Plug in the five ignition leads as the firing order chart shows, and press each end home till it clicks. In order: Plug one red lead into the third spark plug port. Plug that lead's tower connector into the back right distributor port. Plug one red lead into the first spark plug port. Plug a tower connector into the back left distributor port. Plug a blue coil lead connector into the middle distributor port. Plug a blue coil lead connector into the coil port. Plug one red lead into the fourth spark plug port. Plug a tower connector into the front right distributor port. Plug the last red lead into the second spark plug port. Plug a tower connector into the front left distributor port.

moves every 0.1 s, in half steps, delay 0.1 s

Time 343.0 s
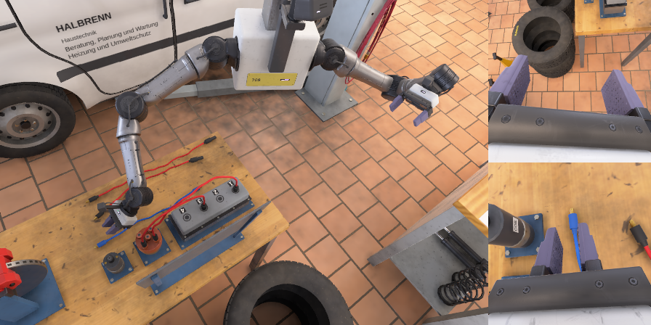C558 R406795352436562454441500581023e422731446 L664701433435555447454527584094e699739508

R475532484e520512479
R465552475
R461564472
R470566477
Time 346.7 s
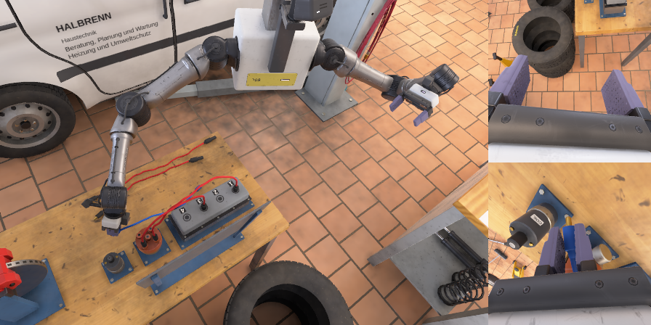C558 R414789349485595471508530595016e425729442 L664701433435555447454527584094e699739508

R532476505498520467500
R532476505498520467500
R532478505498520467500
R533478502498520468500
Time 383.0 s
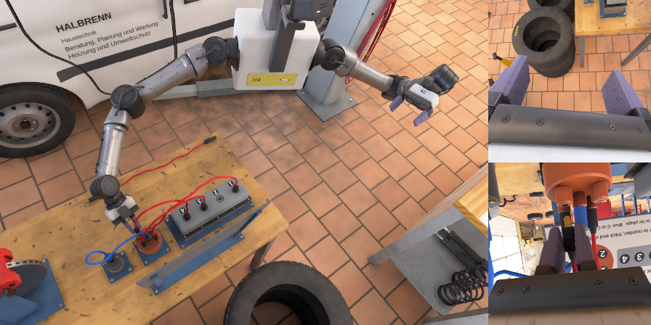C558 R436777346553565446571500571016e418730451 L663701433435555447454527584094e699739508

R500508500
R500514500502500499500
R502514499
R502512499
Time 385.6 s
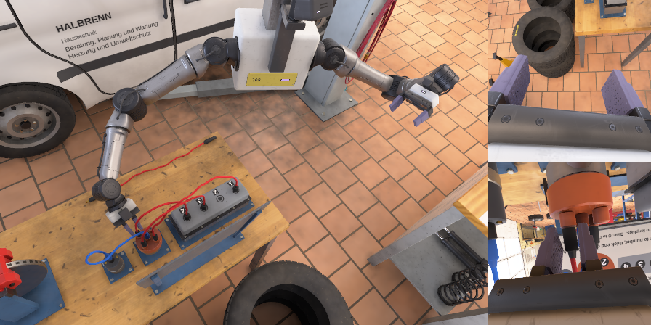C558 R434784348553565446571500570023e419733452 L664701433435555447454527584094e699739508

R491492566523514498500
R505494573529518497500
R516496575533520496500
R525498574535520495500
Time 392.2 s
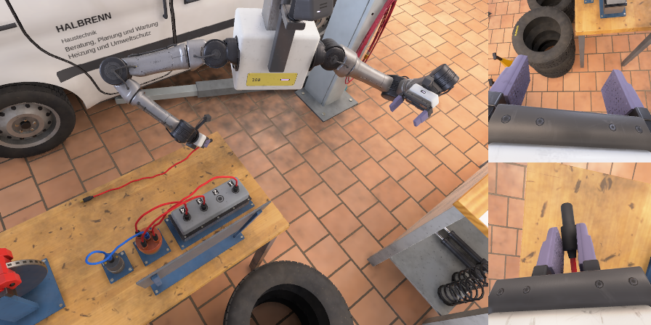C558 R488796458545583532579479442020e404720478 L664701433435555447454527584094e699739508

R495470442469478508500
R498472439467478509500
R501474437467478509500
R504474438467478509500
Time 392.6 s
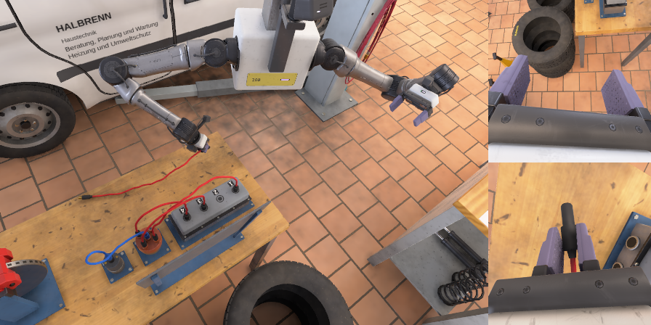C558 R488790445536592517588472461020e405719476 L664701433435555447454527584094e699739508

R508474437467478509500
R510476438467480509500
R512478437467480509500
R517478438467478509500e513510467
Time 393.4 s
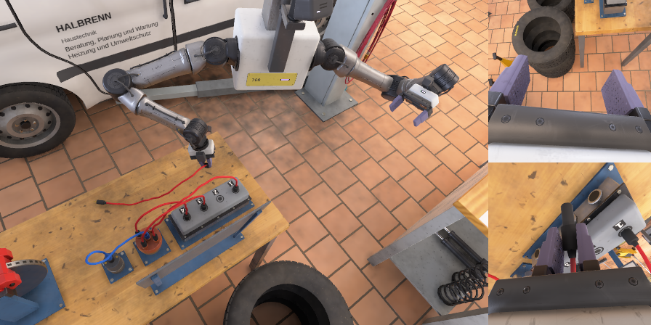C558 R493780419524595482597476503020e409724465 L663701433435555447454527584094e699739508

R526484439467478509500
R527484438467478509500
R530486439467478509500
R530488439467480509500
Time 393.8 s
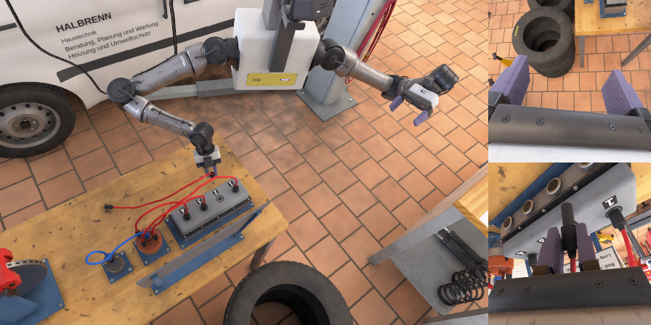C558 R499777406524590464596485524020e414728458 L663701433435555447454527584094e699739508

R528490440467480509500
R524494446469482508500
R521498453475484508500
R517504461486490503500e515506479
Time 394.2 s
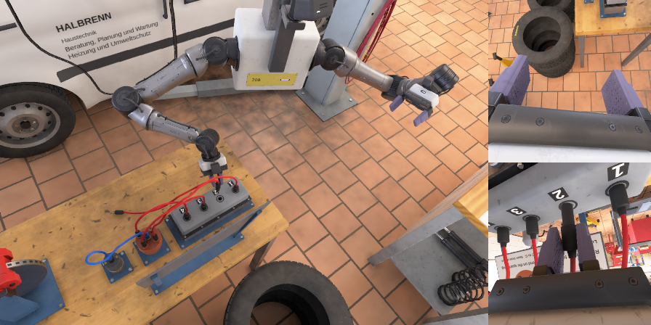C558 R505776394525581447592497539020e418732452 L664701433435555447454527584094e699739508

R514508469494496500500
R509506479
hold
hold
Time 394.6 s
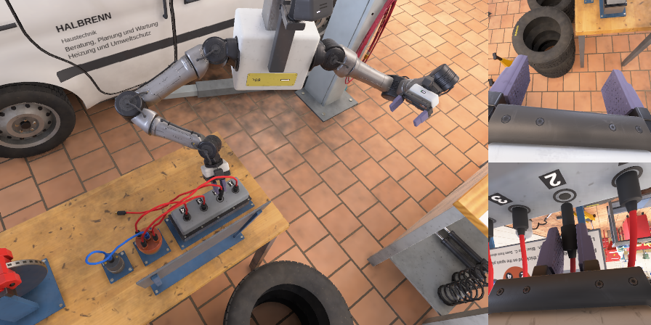C558 R507777388526579445591500542020e421734448 L664701433435555447454527584094e699739508

hold
hold
hold
R500504500499500503500
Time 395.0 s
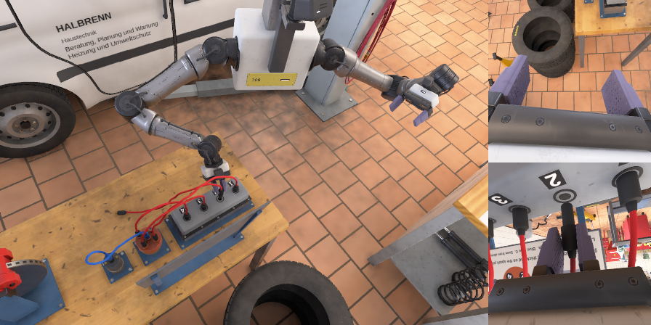C558 R507777388526579445591500542020e421734448 L664701433435555447454527584094e699739508

R498510501
R500512500
R499512498
R499512498
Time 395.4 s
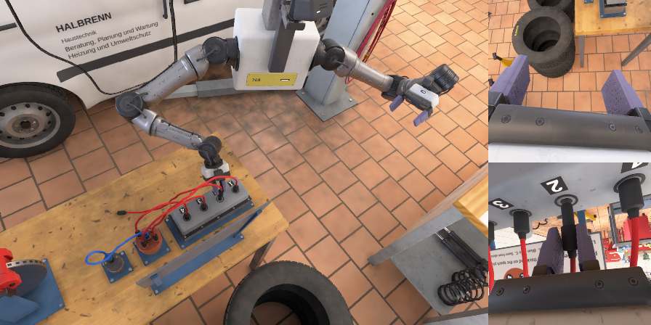C558 R507779388525579444591501542020e422734448 L664701433435555447454527584094e699739508

R500514500
R501524502
R500532500
R500536500
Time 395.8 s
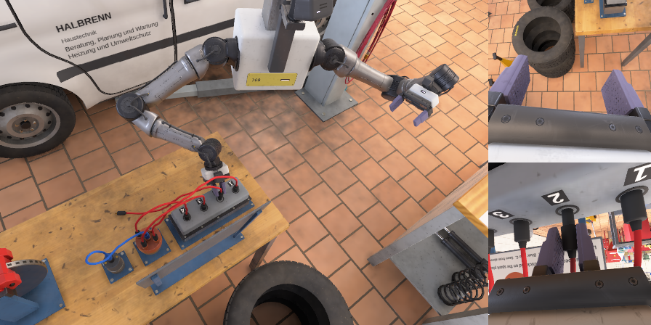C558 R507783388525579444591501542020e422736449 L664701433435555447454527584094e699739508

R500536500
R500532500
R500528500
hold
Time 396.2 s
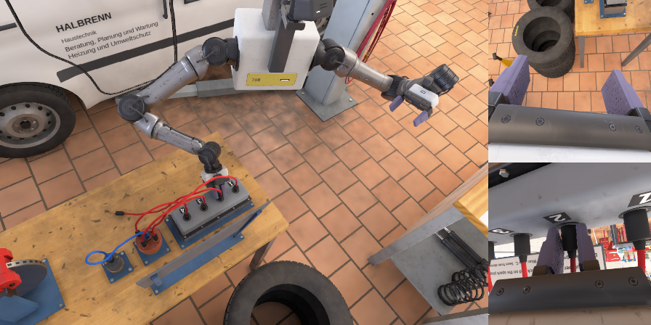C558 R507787388526579444591501542020e423739449 L663701433435555447454527584094e699740508

hold
R500508500
R500504500
R500502500
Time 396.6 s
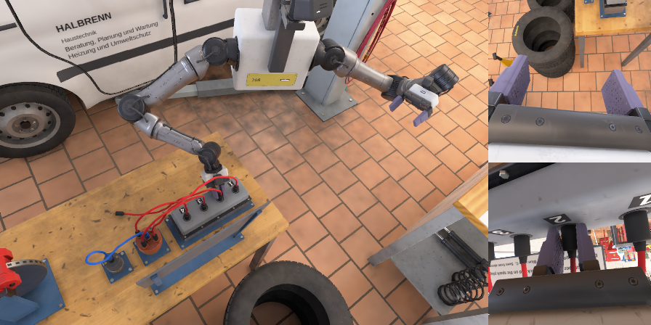C558 R507787388526578444591501542020e423739449 L663701433435555447454527584094e699740508

hold
hold
R500502500503500501512
hold
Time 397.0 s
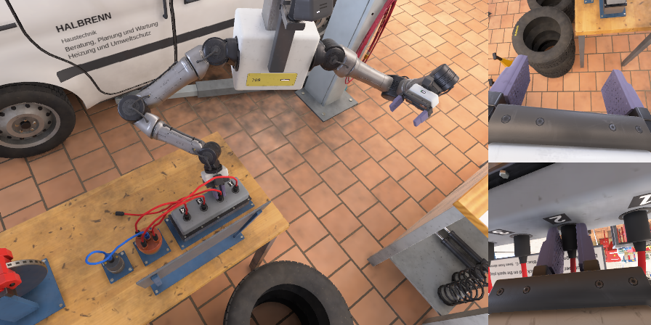C558 R507787388525579444591501542020e423739449 L663701433435555447454527584094e699739508

hold
hold
hold
hold
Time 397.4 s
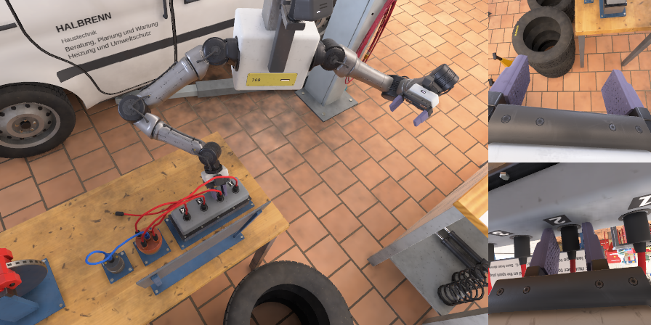C558 R507788388525579445591501542032e423739449 L664701433435555447454527584094e699739508

R495496510
R487492527
R466488539500498504500
R441490542503494514500
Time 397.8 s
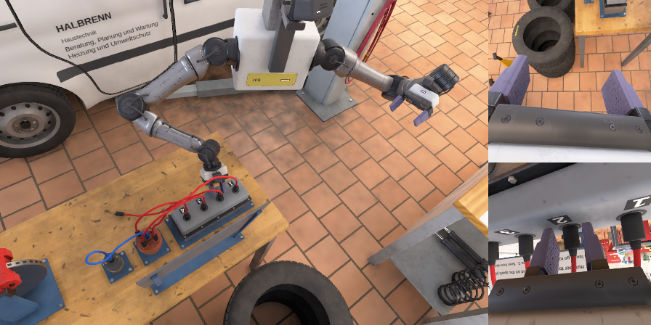C558 R505787392525579445591501542032e421738451 L664701433435555447454527584094e699739508

R416496533509490522500
R396502515511486528500
R385508502510484532500
R382510494511484534500
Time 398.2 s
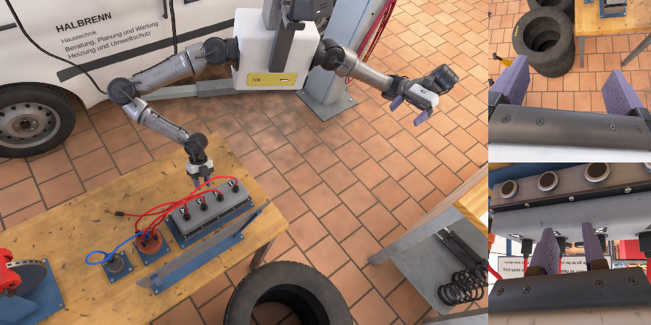C558 R487786397515586451586514550032e413729460 L664701433435555447454527584094e699740508

R384512489511484534500
R383512485511484534500
R383512485511484534500
R383512485511484534500
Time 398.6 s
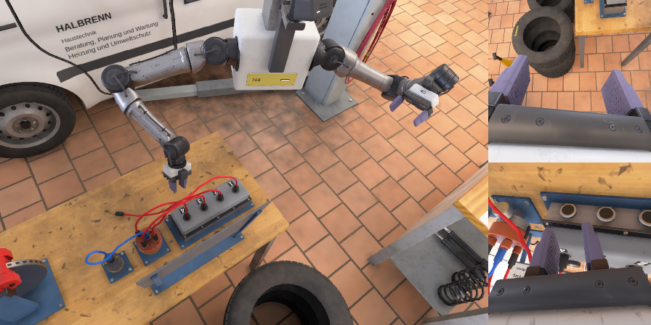C558 R462788394499591458574529561032e408722468 L664701433435555447454527584094e699739508

R383512485511484534500
R383510485511484534500e495480508
R383510485512484536500e496484506
R382510484512484536500
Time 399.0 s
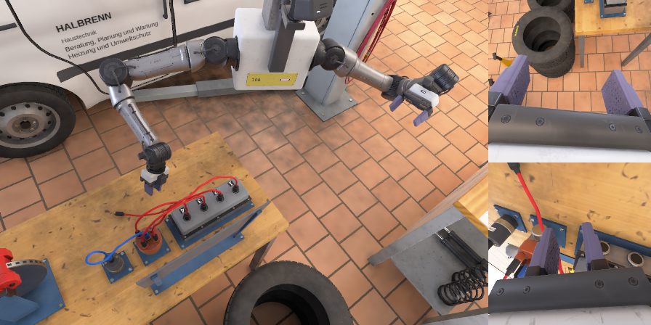C558 R438791391481592465557540572032e406718471 L664701433435555447454527584094e699739508

R390512487510484532500
R403508488509486529500
R424506491507490523500
R443504492505492518500
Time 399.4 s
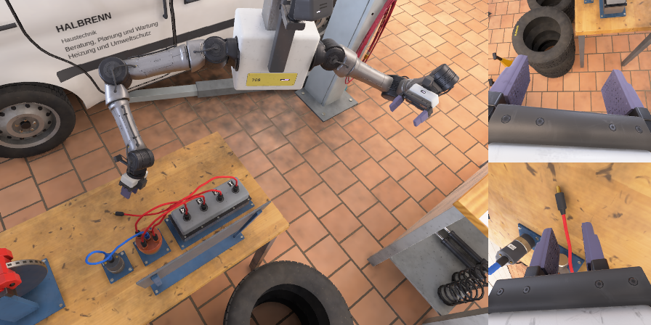C558 R416793388464588468539545580032e406717472 L663701433435555447454527584094e699739508

R466504494502496510500
hold
R497500499501500502500
hold
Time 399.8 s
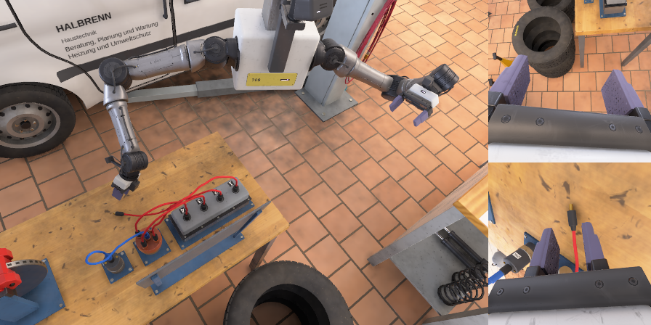C558 R410794387460586469534546582032e406717472 L664701433435555447454527584094e699739508

hold
R498512494500500500494
R491528488500502500500
R486546482
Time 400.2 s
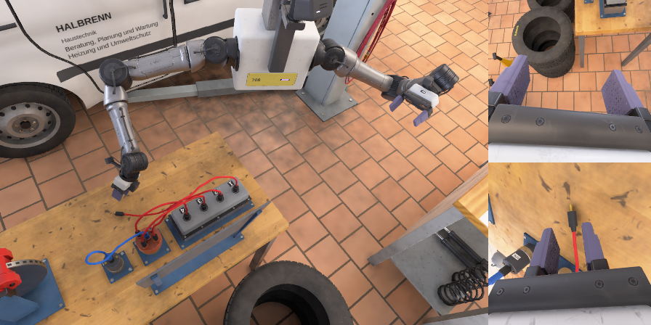C558 R409795387460586469534546582032e406718471 L663701433435555447454527584094e699739508

R487554477500504500500
R487558473499504503500
R491558471499504503500
R496552474
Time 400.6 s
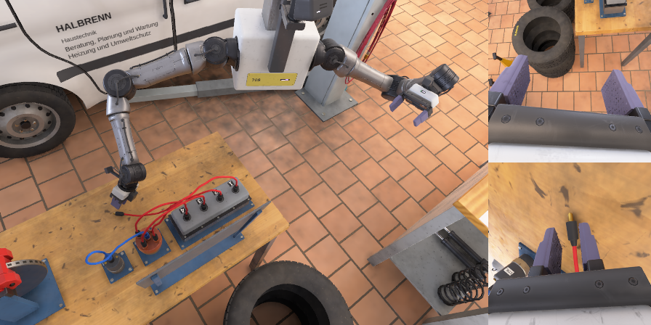C558 R406806382458586470536546581026e409724465 L663701433435555447454527584094e699739508

R502540478
R501526485
R501514491
hold
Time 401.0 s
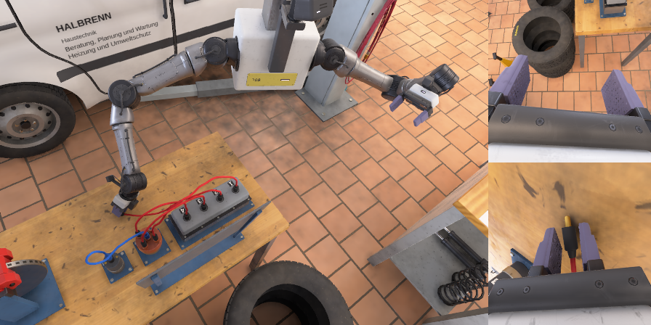C558 R406814377458586470537546581026e413730459 L664701433435555447454527584094e699739508

hold
R500500500
hold
R500500500500500500474
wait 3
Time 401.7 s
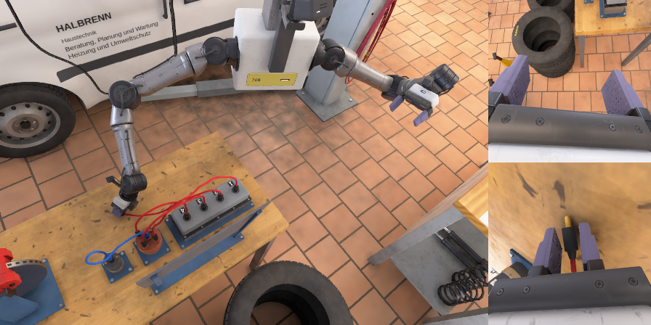C558 R406814377458585470536546581025e414730459 L664701433435555447454527584094e699739508

hold
hold
R500498500
R499480503
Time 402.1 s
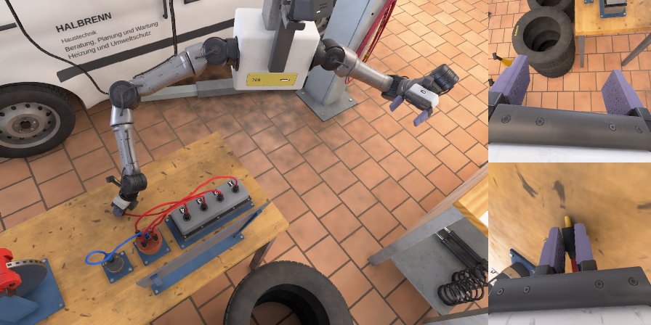C558 R406814377458585470536546581016e414730459 L664701433435555447454527584094e699739508

R500462504499500498500
R506456500498502488500
R515458494495502476500
R527460485491502467500
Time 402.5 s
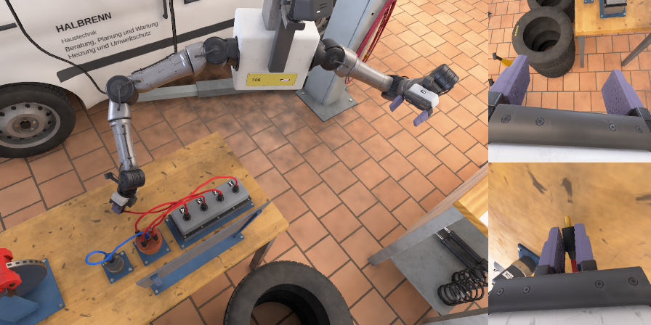C558 R407807377462587470540545580016e412727461 L663701433435555447454527584094e699739508

R531458481490502463500
R537458479492500462500
R539458478493500464500
R542460475490502463500
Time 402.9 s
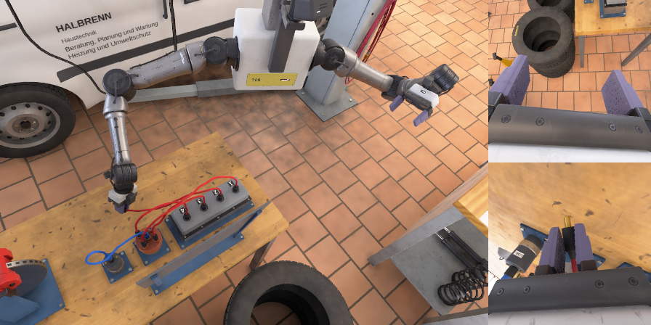C558 R414798374485592464551538577016e410723464 L663701433435555447454527584094e699739508

R541462473490502463500
R539462474492502462500
R541462473492502462500
R541462473490502463500
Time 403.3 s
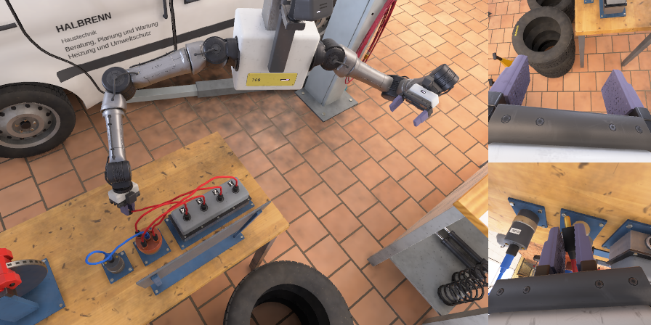C558 R423790368509591459561528574016e409722464 L664701433435555447454527584094e699739508

R543462473490500463500
R543462473490500463500
R542464471490502463500e505498490
R542468471490502463500e507504484
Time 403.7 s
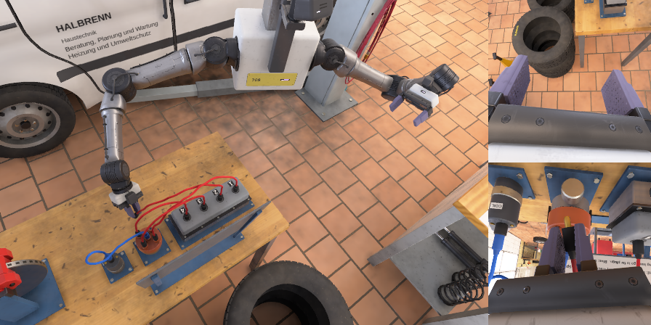C558 R431782363532582453568515572016e410722463 L664701433435555447454527584094e699739508

R544470470491502465500
R540478471492500469500
R537484473494500472500
R528496474496500484500
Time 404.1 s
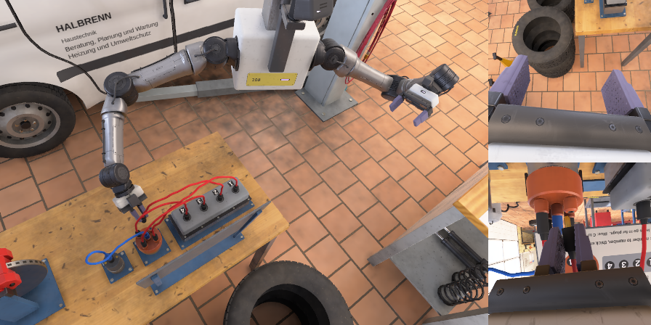C558 R440777357550569448571503571016e411724460 L664701433435555447454527584094e699739508

R525506477498500494500
R516506485
hold
hold
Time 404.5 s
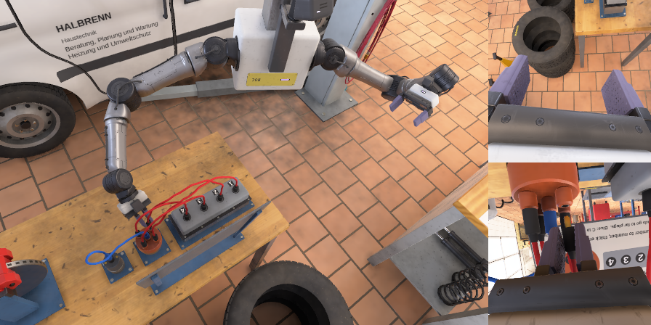C558 R445777353553566447571500571016e414727457 L664701433435555447454527584094e699739508

hold
hold
R500506500500502496500
R500512500502502493500
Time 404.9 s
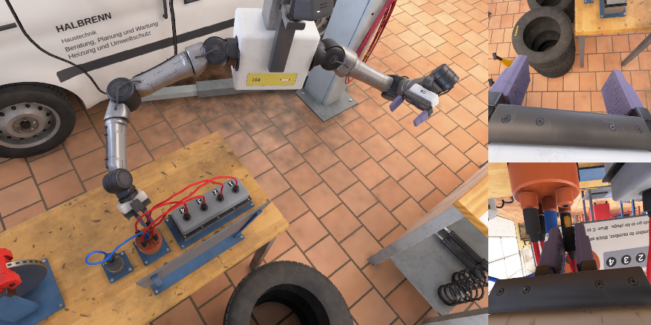C558 R444777353553566447571500571016e414727457 L664701433435555447454527584094e699739508

R500516500
R500514500
R502512499
R502514499
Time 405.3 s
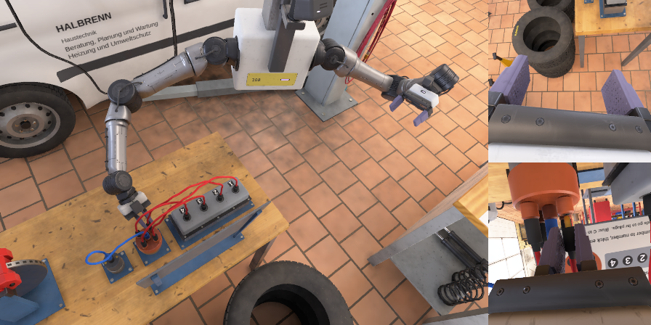C558 R444780353554565447571498570016e415729456 L664701433435555447454527584094e699739508

R500522500
R500528500
R500530500
R500526500
